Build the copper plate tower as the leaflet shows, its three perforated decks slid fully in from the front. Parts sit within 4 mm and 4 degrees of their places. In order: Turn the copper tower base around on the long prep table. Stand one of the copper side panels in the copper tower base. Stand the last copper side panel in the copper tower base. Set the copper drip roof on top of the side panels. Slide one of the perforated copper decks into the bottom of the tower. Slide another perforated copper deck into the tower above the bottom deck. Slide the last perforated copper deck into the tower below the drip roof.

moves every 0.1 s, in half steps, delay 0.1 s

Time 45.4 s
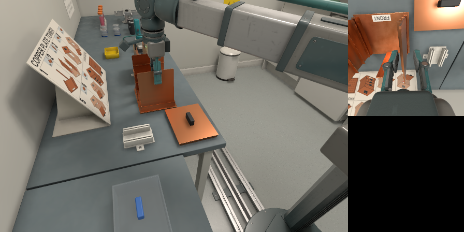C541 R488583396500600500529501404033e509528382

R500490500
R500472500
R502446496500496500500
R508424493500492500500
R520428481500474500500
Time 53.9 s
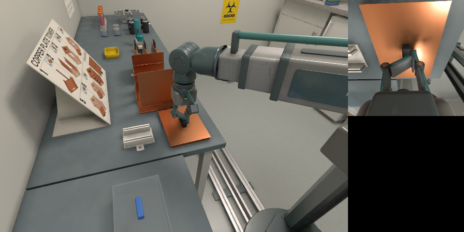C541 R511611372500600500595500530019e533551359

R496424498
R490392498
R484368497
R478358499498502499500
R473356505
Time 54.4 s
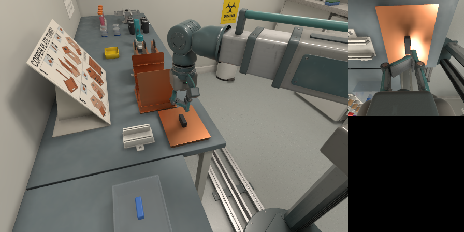C541 R510594372500600500595500530019e531538359

R466360515
R459380536500500500500
R453406560
R443442590
R434468615
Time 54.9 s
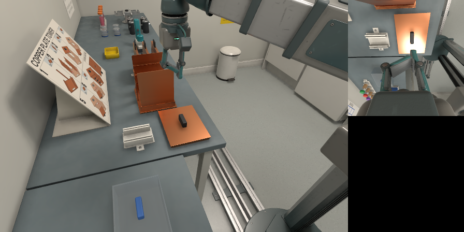C541 R501565378500600500595500530019e521512368

R431490629
R431500631
R437508623502502501500
R446512607
R461514579
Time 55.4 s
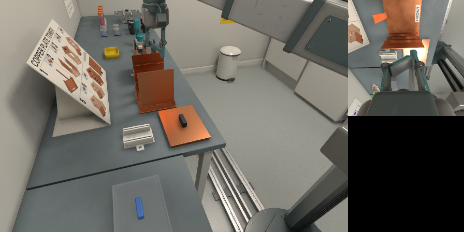C541 R487563405500600500596500529019e505511393

R474512552
R487506527
hold
hold
hold
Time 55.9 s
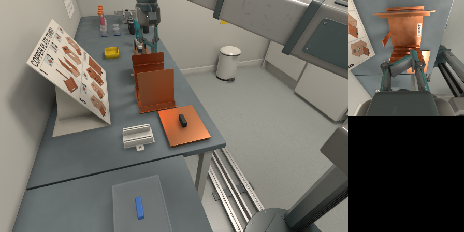C541 R482565414500600500596500529019e502512399

hold
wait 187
R501502498500500500521
R507504485
R517506468
R536512437
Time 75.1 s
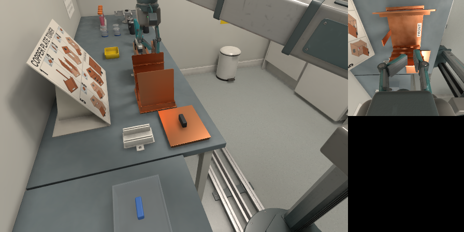C541 R483565412500600500596500529045e503513397

R555522411
R565536393
R570550391
R567572399
R564590409
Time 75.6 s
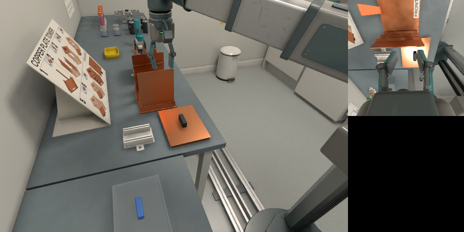C541 R497574391500600501596500529049e517521377

R560604418498498499500
R557608425
R552602436
R543588445
R532566460
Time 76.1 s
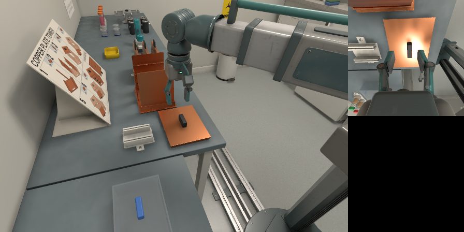C541 R509596375500600500595500530050e530539362

R522544472
R511522485
hold
hold
hold
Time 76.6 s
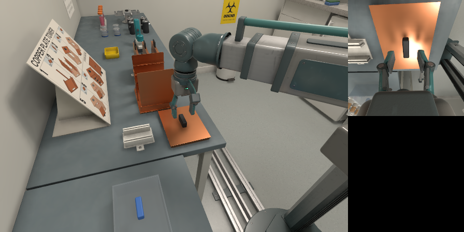C541 R511602372500600500595500530050e533544359

R499512502
R498524504
R498538504
R499542502
R500538500
R500530500
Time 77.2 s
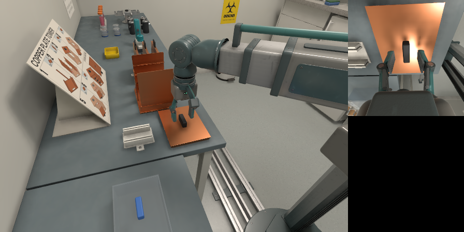C541 R511607372500600500595500530050e532548359

R500518500
hold
hold
hold
R500500500500500500460
R500500500500500500460
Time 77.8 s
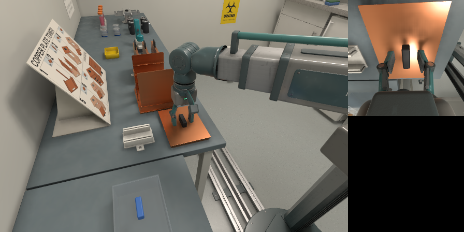C541 R511611372500600500595500530050e532552359

R500500500500500500460
R500500500500500500460
R500500500500500500464
hold
hold
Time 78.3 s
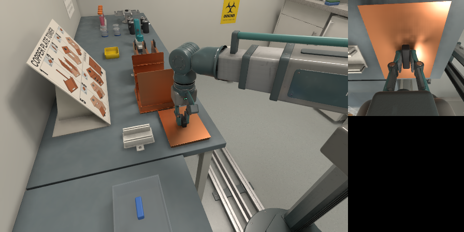C541 R511611372500600500595500530016e532552359

hold
R500498500
R500482500
R500460500
R496420498
R490384498
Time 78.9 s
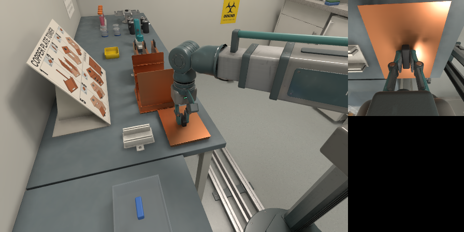C541 R511609372500600500595500530016e532550359

R484360497
R478352499
R473352505
R466358515
R459380536
